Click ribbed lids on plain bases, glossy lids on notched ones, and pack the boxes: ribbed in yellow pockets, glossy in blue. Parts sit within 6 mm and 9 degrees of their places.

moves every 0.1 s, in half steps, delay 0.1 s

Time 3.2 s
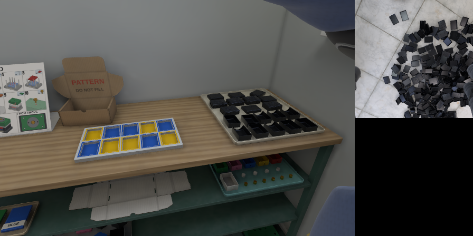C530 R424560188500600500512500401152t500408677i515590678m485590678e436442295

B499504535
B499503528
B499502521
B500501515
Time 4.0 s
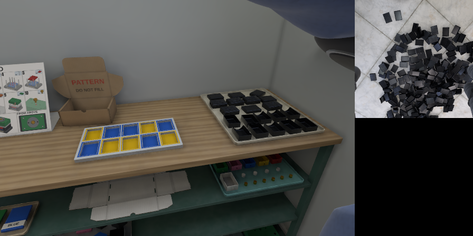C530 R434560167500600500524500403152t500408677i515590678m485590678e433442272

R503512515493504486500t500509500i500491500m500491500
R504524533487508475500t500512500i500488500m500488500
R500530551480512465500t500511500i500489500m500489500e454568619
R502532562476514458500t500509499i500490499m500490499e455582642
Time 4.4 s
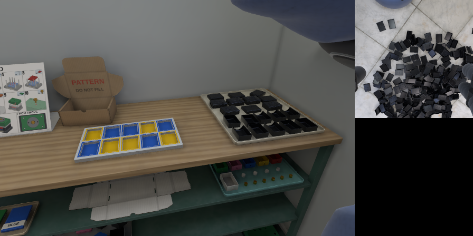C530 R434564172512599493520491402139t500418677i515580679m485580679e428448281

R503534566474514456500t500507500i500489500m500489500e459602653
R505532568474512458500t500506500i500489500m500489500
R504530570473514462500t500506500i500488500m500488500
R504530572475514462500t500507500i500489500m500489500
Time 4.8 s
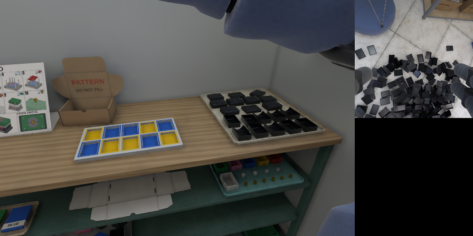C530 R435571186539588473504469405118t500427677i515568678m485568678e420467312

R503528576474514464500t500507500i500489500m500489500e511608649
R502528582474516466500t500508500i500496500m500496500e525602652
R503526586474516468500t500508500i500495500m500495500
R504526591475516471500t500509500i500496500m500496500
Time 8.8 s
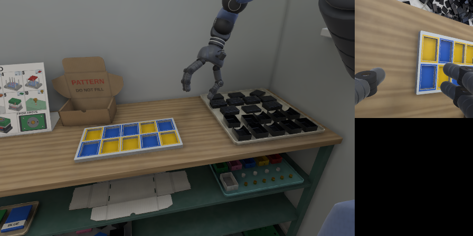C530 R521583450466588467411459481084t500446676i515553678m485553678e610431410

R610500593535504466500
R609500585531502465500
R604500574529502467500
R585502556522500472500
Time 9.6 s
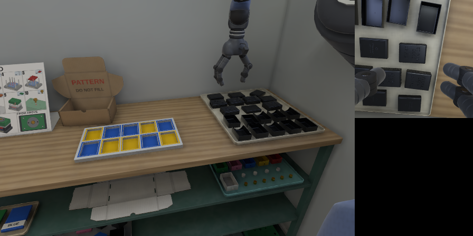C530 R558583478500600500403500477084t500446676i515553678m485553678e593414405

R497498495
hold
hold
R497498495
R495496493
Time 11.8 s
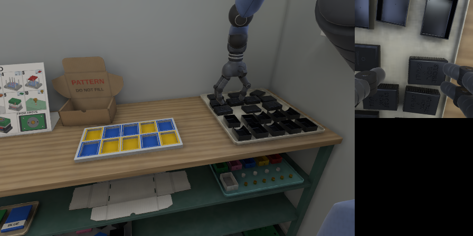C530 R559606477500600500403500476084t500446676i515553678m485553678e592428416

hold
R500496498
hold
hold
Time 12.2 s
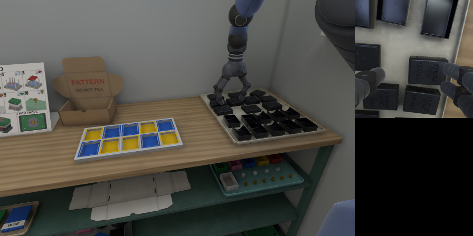C530 R559606477500600500403500476084t500446676i515553678m485553678e592428416

R489510504
R482522509
R482526509
R489524506
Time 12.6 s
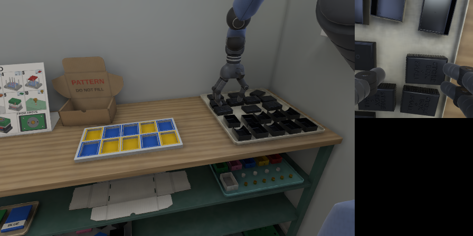C530 R557609478500600500403500476084t500446676i515553678m485553678e590431418

R494520501
R498516498
R499512496
R500508498
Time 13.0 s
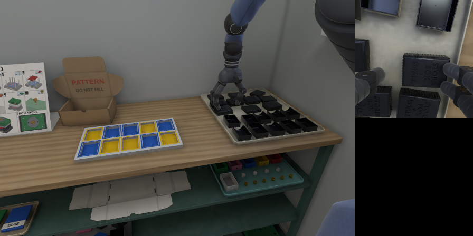C530 R556614479500600500403500476084t500446676i515553678m485553678e589435421

R510502500
R518502502
R524502505
R525500505
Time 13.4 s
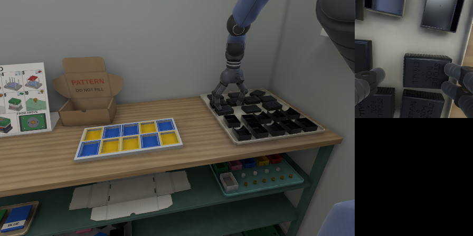C530 R558614480499600500403499476086t500446676i515555678m485554678e590435421

R516492501
R502484498i500497501m500498501
R477476491i500499500m500499500
R460472488
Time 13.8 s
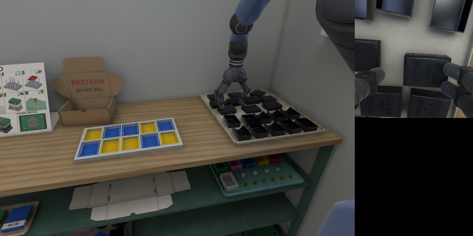C530 R560612480499600500403499476084t500446676i515553678m485553678e591434420

R469480490
hold
hold
hold
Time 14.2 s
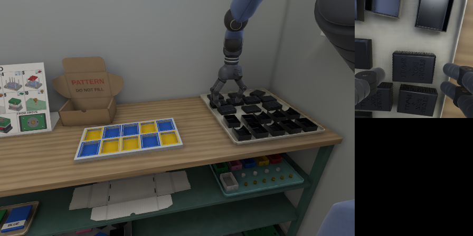C530 R555610479500600500403500476084t500446676i515553678m485553678e589432419

R500510498
R500522498500502500500
R500528498
R500528498
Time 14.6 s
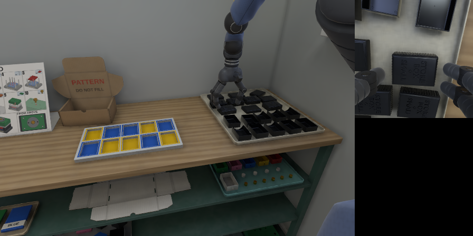C530 R556613479500600500403500477084t500446676i515553678m485553678e589434421

R498520498
R498510498
R499504496
hold
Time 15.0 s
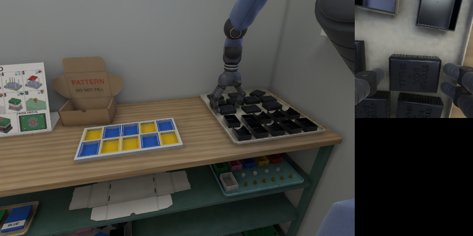C530 R556618479500600500403500477084t500446676i515553678m485553678e588437423

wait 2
R500498498t500505500i500495500m500495500
hold
R498500498t500505500i500495500m500495500
Rt500505500i500495500m500495500
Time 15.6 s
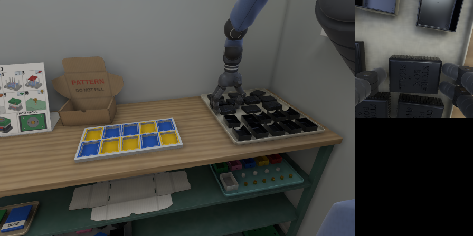C530 R556618479500600500403500477078t500449676i515550678m485550678e588438423

Rt500500501i500495500m500495500
R498494498t500509499i500493499m500493499
R500484498t500520497i500487498m500487498
R500472498t500529494i500481497m500481497
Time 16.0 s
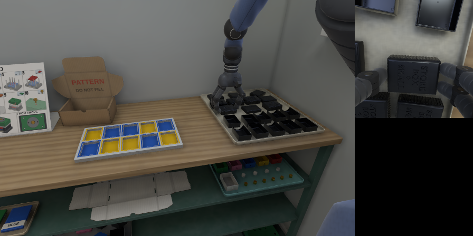C530 R556618479500600500403500477075t500449677i515547678m485547678e588438423

R498462498
R497458495500498500500t500528494i500479497m500479497
R496464489500484500500
R496476481500466500500
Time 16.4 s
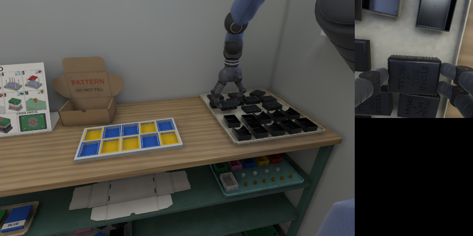C530 R556611479500600500403500476072t500452676i515546678m485546678e589433420

R492486470500450500500
R490490459500442500500
R489494455500438500500
R491496453500436500500
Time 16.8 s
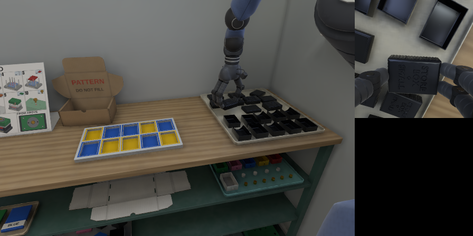C530 R554608473500600500416500445072t500452676i515546678m485546678e584427417

R491498453500436500500
R491498455500438500500
R491500455498438500500
R491500453498436500500
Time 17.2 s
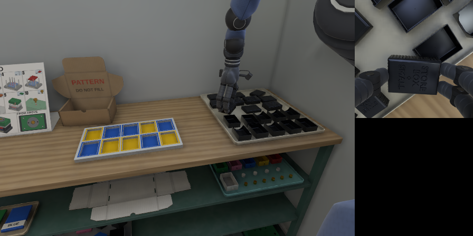C530 R553608464500600501451500413072t500452676i515546678m485546678e577422415

R489498455500438500500
R490498457500442502500
R493498464500450502500
R495498473500462500500
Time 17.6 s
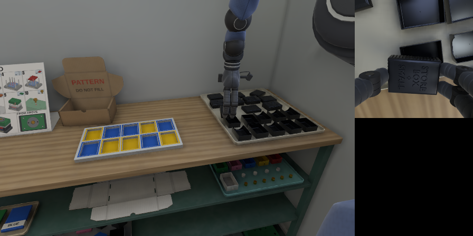C530 R551608454500600500496500400072t500452676i515546678m485546678e570418414

R497498483500480500500
hold
hold
hold
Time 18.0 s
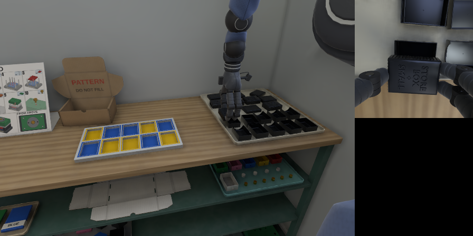C530 R550608451499600500514500401072t500452676i515546678m485546678e567417413

hold
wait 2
R503498496
hold
R500496498
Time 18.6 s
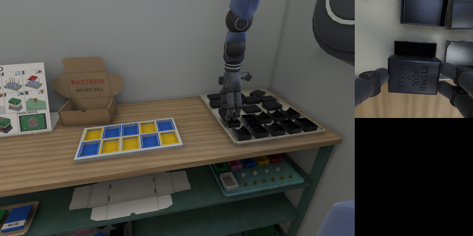C530 R550608451499600500513500401072t500452676i515546678m485546678e567417413

hold
R500498498503500496500
R509502494511500488500
R516504489516500481500
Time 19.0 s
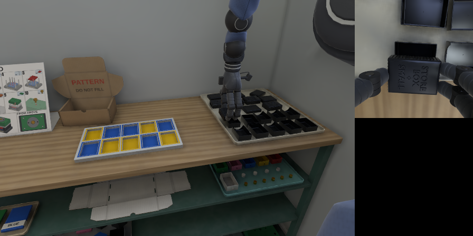C530 R551609451501600502513501401072t500452676i515546678m485546678e567417413

R515504489516500483500
R512504492513498488500
R507506495507500493500
R504508499
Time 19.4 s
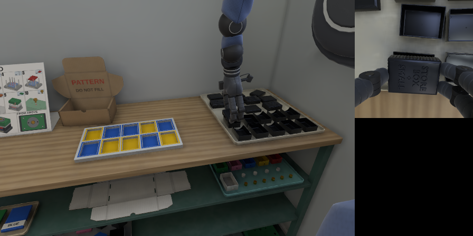C530 R554610450512599512514510402072t500452676i515546678m485546678e559417414

R506506499
R512500500500500502500
R514500501497498514500
R516502501497496526500
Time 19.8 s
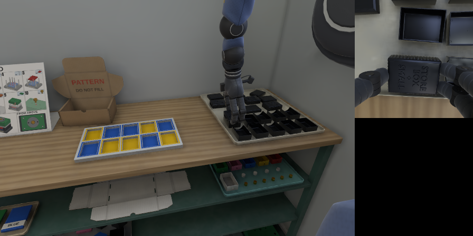C530 R556611450511599512514510402072t500452676i515546678m485546678e558418415

R513500507498498522500
R506498511496500509500
R498504512487500502500
R492508511480500498500e494526521
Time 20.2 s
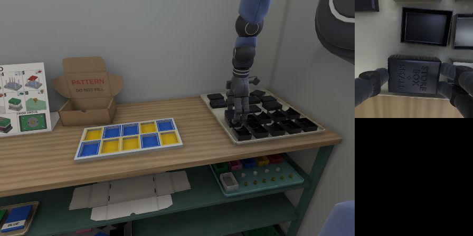C530 R557612452499600508514508401072t500452676i515546678m485546678e568419414

R495504505486500497500
R500498500
hold
hold
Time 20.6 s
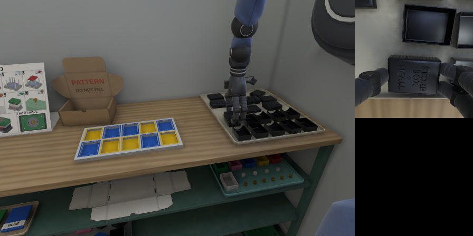C530 R557614453500600500514500401072t500452676i515546678m485546678e568421416

hold
hold
R498500500
hold
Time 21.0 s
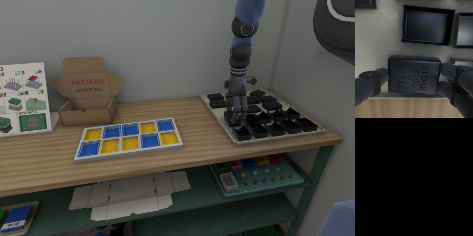C530 R557613453500600500514500401072t500452676i515546678m485546678e568421416

hold
hold
R499498504
R498502510
R498508508
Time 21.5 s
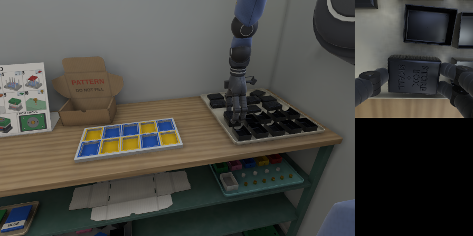C530 R557614454500600500514500401072t500452676i515546678m485546678e568421417

R499510504
R498512498
R499514496
R501516496
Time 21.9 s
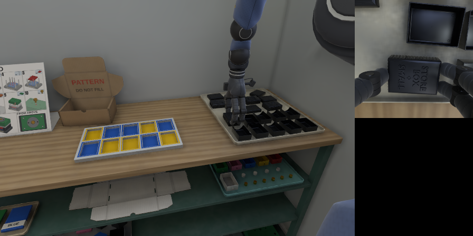C530 R556617455500600500514500401072t500452676i515546678m485546678e567424418

R500516498
R500518498
R500512498
R500498498
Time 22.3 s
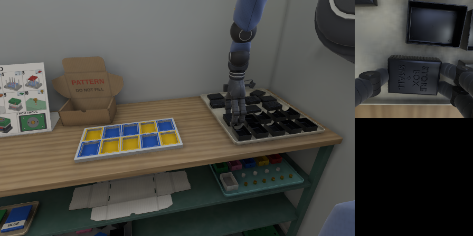C530 R556618455500600500514500401071t500452676i515546678m485546678e567426420

R500480498
R500460498
R497444495
R484448489
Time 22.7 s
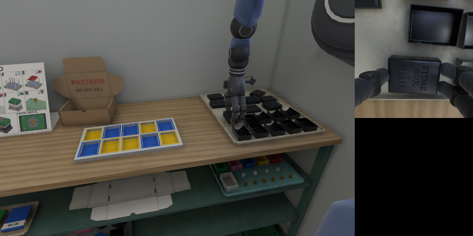C530 R556613455500600500514500401072t500452676i515547678m485547678e567422417

R474462489
R479482492
hold
hold
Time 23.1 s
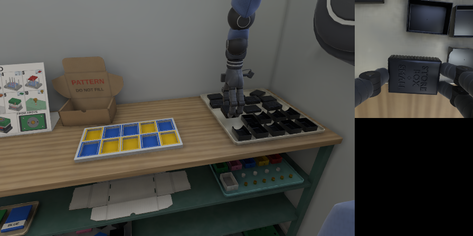C530 R553606453500600501514501401072t500452676i515547678m485547678e567416413

R500496498
hold
hold
R501496496
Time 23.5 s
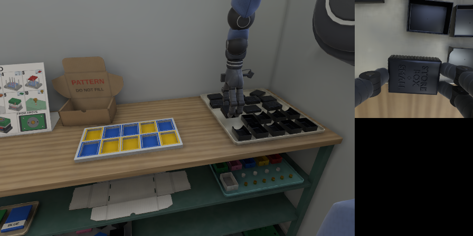C530 R553606454500600500514500401072t500452676i515547678m485547678e567416412

hold
hold
R470494488
R438490475500498500500
R407490465
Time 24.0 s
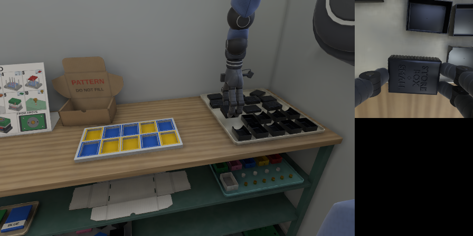C530 R550606453500600500514500401072t500452676i515547678m485547678e566415412

R388490459
R378490455500498500500e463512511
R378490455
R378492455498498502500
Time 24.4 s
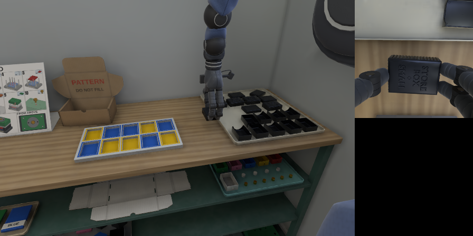C530 R528604445500600501515500401072t500452676i515547678m485547678e559415412

R378494455
R378496455500498500500
R378498455
R380500456500498502500
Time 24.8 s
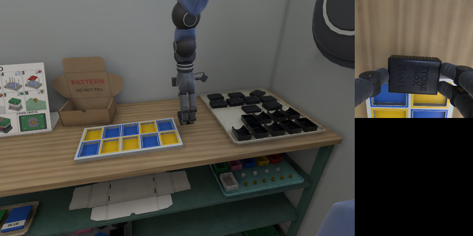C530 R501603435501600500517500401072t500452676i515547678m485547678e549418415

R380500456500498502500
R380502456
R380504456500498502500
R380506456
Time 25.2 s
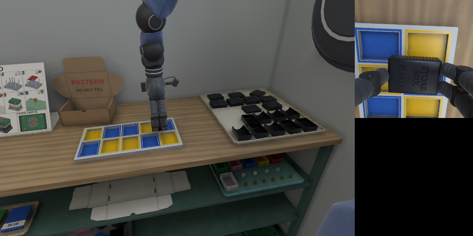C530 R475604426501600500518500402072t500452676i515547678m485547678e537426419

R380506456500498500500
R382508456
R388510457502498502500e433574521
R407508465e442562515
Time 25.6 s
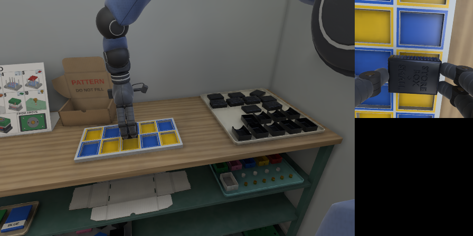C530 R448606417501600500519499402072t500452676i515547678m485547678e524439424

R432506474
R466500485
R491496494
R502494498
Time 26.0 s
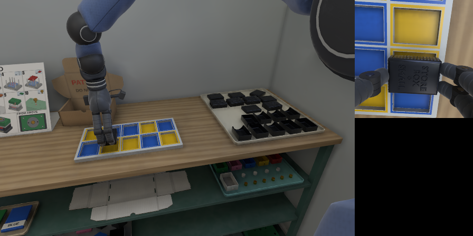C530 R433608411501600500519500402072t500452676i515547678m485547678e514448426

hold
R502498498
hold
R502498498
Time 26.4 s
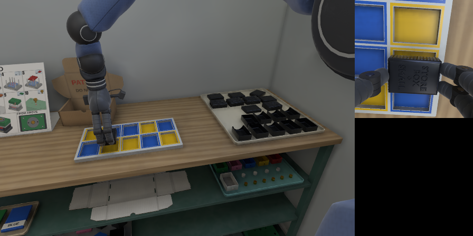C530 R433608411500600500520500402072t500452676i515547678m485547678e515448426

R504498499
R504498499
hold
hold
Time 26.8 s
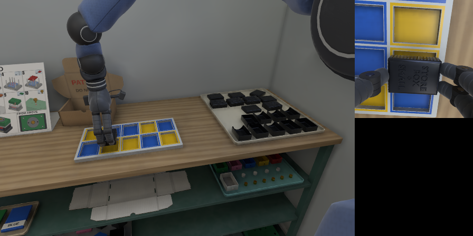C530 R433608411500600500520500402072t500452676i515547678m485547678e515448426

R502512498
R502526498
R502530498
R502524500
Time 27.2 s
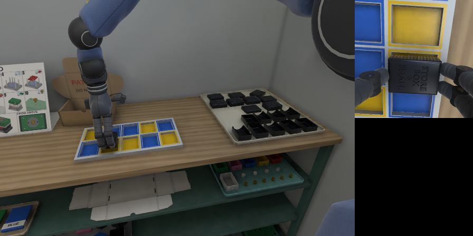C530 R433612411500600500519500402072t500452676i515547678m485547678e514451427

R502518498500498500500
R503510496
R502502498
R502498498
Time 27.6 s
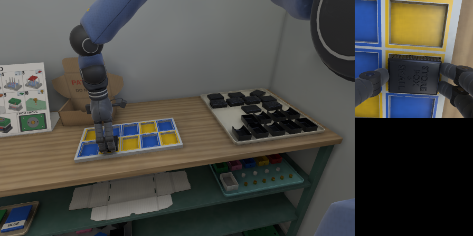C530 R433616411500600500520500402072t500452676i515547678m485547678e512455428

hold
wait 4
R504494499
hold
hold
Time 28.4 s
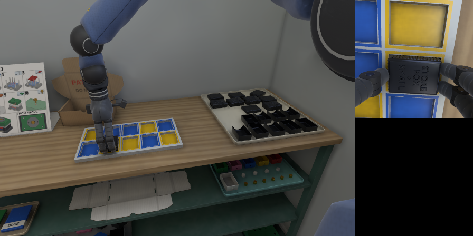C530 R433616411500600500520500402072t500452676i515547678m485547678e513455428

hold
R502498498t500514498i500489499m500489499
Rt500499500i500499500m500499500
Rt500498500i500501500m500501500
R502494498t500498500i500503500m500503500
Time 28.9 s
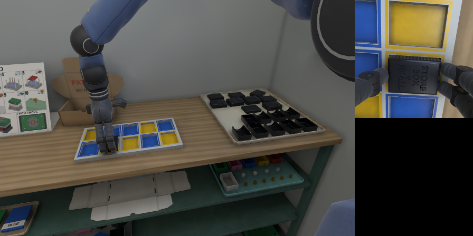C530 R433616411500600500520500402074t500450676i515547678m485547678e513455428

R502490498t500498500i500504500m500504500
R502482498t500498500i500504500m500504500
R502470498t500497500i500502500m500502500
R504460499t500498500
